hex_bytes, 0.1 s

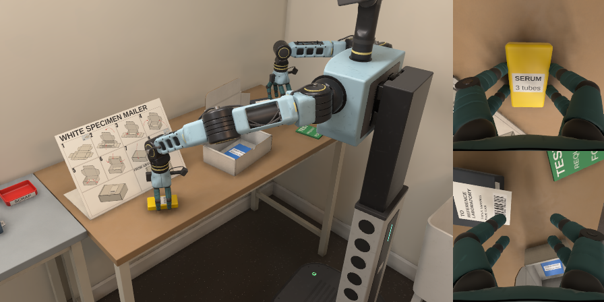R 236 838 1767, 1 100 0, 53 0 -85, 59, tips 19 -38 131, 19 37 131, -19 38 131, -19 -38 131. L -213 972 1216, 0 100 0, 19 0 -98, 50, tips 18 33 131, 19 -33 131, -19 -34 131, -19 33 131. Base. Camera 991, 0 53 85, 100 -1 0

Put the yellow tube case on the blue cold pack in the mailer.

8008008008008008007748008008008008008008008008008008008008117E97737FE80481DAEF800800800800800800800800800800800800800800800
